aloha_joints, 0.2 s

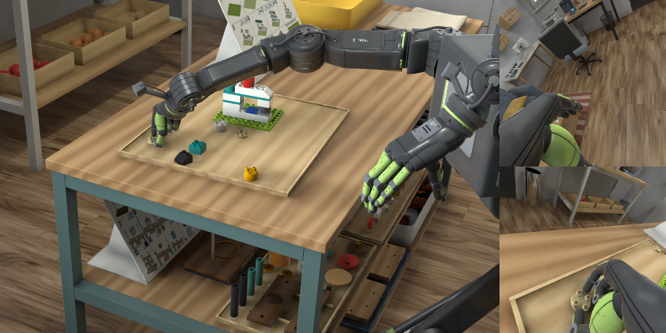R joints 88 24 -116 36 -110 70 -64, 684 -407 11, 24 0 -97, 3 -100 0, 15, tips 17 25 107, 18 67 108, 6 44 67, -10 41 59, -22 41 53. L joints 15 100 21 124 97 -84 37, 358 355 293, 0 0 -100, -100 0 0, 96, tips 15 12 123, 21 -106 124, 4 -106 125, -13 -107 122, -28 -104 102. Torso joints 320. Base. Camera 817 1325 912, -19 -85 -49, -98 19 4
[0.268, 1.743, 0.374, 2.164, 1.699, -1.474, 0.654, 1.00, 0.015, 0.012, 0.123, 0.021, -0.106, 0.124, 0.004, -0.106, 0.125, -0.013, -0.107, 0.122, -0.028, -0.104, 0.102, 1.529, 0.415, -2.024, 0.623, -1.927, 1.229, -1.119, 0.15, 0.017, 0.025, 0.107, 0.018, 0.067, 0.108, 0.006, 0.044, 0.067, -0.010, 0.041, 0.059, -0.022, 0.041, 0.053, 0.320, 0.000, 0.000, 0.000]

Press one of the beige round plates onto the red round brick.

[0.270, 1.742, 0.375, 2.165, 1.699, -1.476, 0.654, 1.00, 0.015, 0.012, 0.123, 0.021, -0.106, 0.124, 0.004, -0.106, 0.125, -0.013, -0.107, 0.122, -0.028, -0.104, 0.102, 1.563, 0.433, -2.023, 0.662, -1.927, 1.255, -1.119, 0.00, 0.017, 0.030, 0.105, 0.018, 0.061, 0.106, 0.006, 0.045, 0.065, -0.010, 0.042, 0.058, -0.022, 0.042, 0.052, 0.320, 0.000, 0.000, 0.000]
